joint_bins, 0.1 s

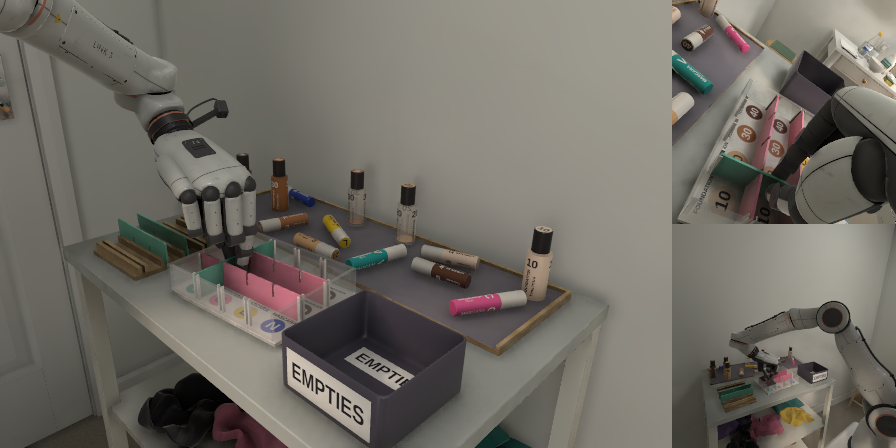R joints -31 28 88 -73 114 97, 577 129 848, 2 -15 -99, -11 -98 14, 0, tips 21 56 176, 23 78 179, 9 64 89, -15 61 79, -31 59 72. Torso joints 348. Base. Camera 115 -455 1200, 71 60 -38, 65 -76 1

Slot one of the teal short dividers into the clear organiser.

128 127 127 127 130 126 3 128 126 128 128 131 128 128 128 129 129 126 130 128 128 129 128 128 128 128
